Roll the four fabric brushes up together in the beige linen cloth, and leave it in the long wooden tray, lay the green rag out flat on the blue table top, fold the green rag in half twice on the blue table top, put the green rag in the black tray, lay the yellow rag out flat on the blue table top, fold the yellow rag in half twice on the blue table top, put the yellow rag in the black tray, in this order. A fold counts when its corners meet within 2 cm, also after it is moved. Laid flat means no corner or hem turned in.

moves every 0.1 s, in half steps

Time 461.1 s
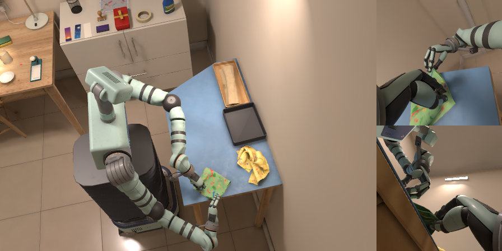C559 R500899386533525591502403525001t513529606i519543606m502542607e426897373 L478900401500600500415500553000t513466603i518455605m503455604e451838486

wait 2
Lt500495498i499504498
L497494501t500501500i499498500m500496501
Lt500508501i500492500m500492501
L497492501t500510501i500490500m500491501
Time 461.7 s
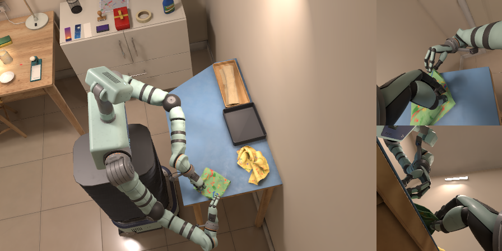C559 R500899386533525591502403525001t513529606i519543606m502542607e426897373 L478900401500600500415500553003t513468604i517453605m503451605e451837486

L497490501t500509501
L497490501
L499488502
L499482504m500499500
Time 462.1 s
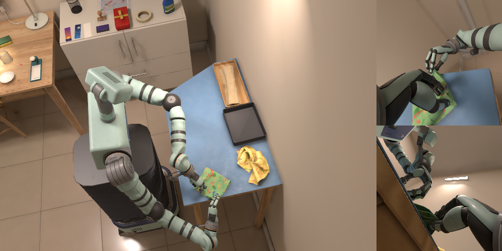C559 R500899386533525591502403525001t513529606i519543606m502542607e426897373 L478898401500600500415500553019t513476604i518445605m503445605e451837486

L497474503e503470497
L495464503e504454495
L492456506499500497500e505458504
L488452511497500495500
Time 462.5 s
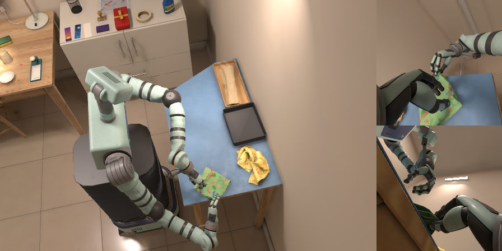C559 R500899386533525591502403525001t513529606i519543606m502542607e426897373 L478891402501600500415501553019t513477605i518444605m503445605e452828487

L487448521496498492500
L486446531494498492500
L487448548493500489500
L487452563493500489500
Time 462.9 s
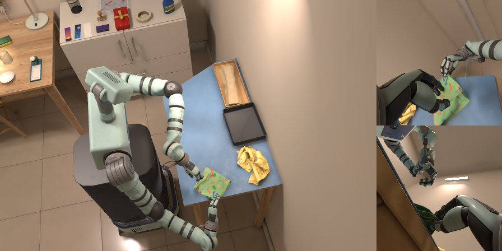C559 R500899386533525591502403525001t513529606i519543606m502542607e426897373 L476880408508600495415509552019t513477605i518444605m503445605e455821496

L485458575495500490500
L485464581495500490500e507488584
L486472584495500490500
L488480584496500492500
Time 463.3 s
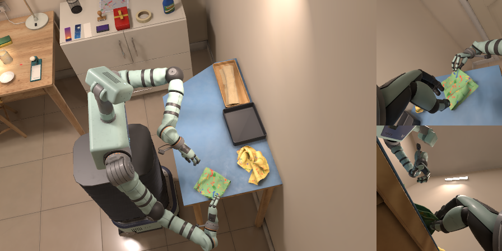C559 R500899386533525591502403525001t513529606i519543606m502542607e426897373 L473872425516598490416519551019t513477605i518444605m503445605e456817514

L491486583496500492500
L491490581495500490500
L493492582495500490500
L495492582496500492500
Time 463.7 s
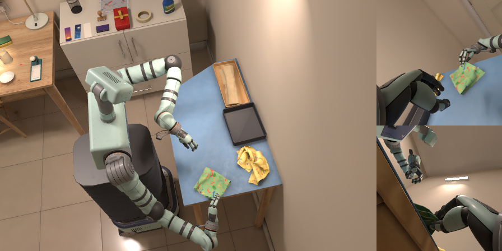C559 R500899386533525591502403525001t513529606i519543606m502542607e426897373 L472870443523596486418527551019t513477605i518444605m503445605e453818534

L497494583496500492500e467502586
L500494582497500491500
L501494576496500492500
L503496570495498494500
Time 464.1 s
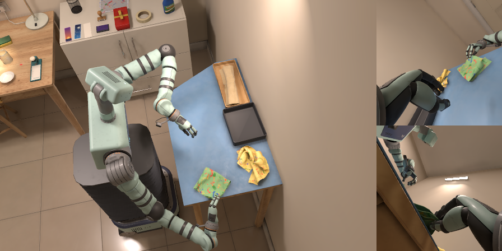C559 R500899386533525591502403525001t513529606i519543606m502542607e426897373 L472869461529594482420534550019t513477605i518444605m503445605e445819553

L502496555497498495500
L500498540497500495500
L499498523
hold
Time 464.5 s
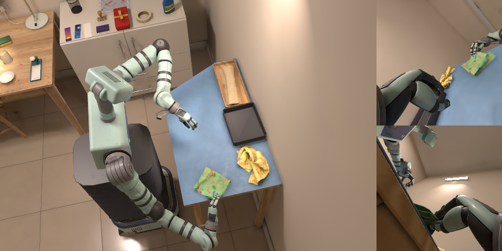C559 R500899386533525591502403525001t513529606i519543606m502542607e426897373 L473869470532593480421538548019t513477605i518444605m503445605e437821563

hold
hold
hold
R496482505496500499500 L498498508
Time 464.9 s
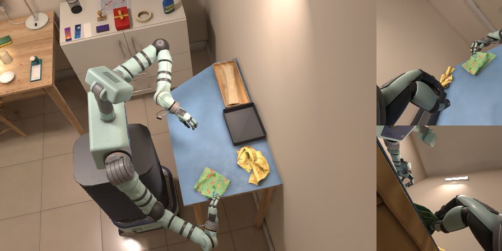C559 R500899386533525591502403525001t513529606i519543606m502542607e426897373 L473869470532593480421537549019t513477605i518444605m503445605e437821563

R496466511494500500500 L497498516500498500500
R495454517491500501500 L495496524
R494448519489500501500 L494496527500498500500e479490519
R493444523489500501500 L495498530500496500500e478488523
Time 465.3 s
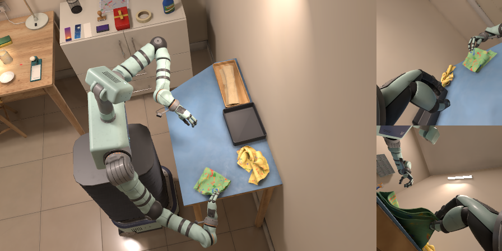C559 R500890389533531589503405532001t513529606i519543606m502542607e423899374 L472869474532593481420537547019t513477605i518444605m503445605e434819566

R492442525489500501500 L497496530
R494440527490502499500 L497498530500496500500
R495440530490504499500 L497498530
R495446530491506501500e503502518 L497498529
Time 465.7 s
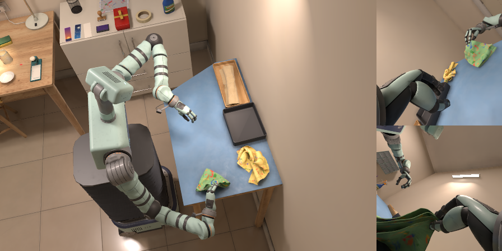C559 R499878395534539585504409540001t513529606i519543606m502542607e422900376 L472869481532593481419537545019t513477605i518444605m503445605e428818571

R493450529491506501500e504502520 L497496524500498500500e468568528
R494452532492506500500 L498498527500496500500e456632532
R496452539492506500500 L500500534500496500500e451624522
R499450544491506501500 L500498534501496498500e455582515
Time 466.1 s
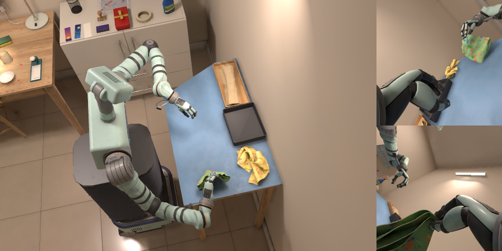C559 R498868402538546580507412547001t513529606i519543606m502542607e423900380 L472869487532593482418537544019t513477605i518444605m503445605e419838577

R501450544491508501500 L501496532501496498500e463544511
R503454545493510502500e514498509 L499498529500496500500e467524513
R507460546494508500500e513496500 L500498527500496500500e471510512
R508466549494508500500e515496507 L500498527501496498500
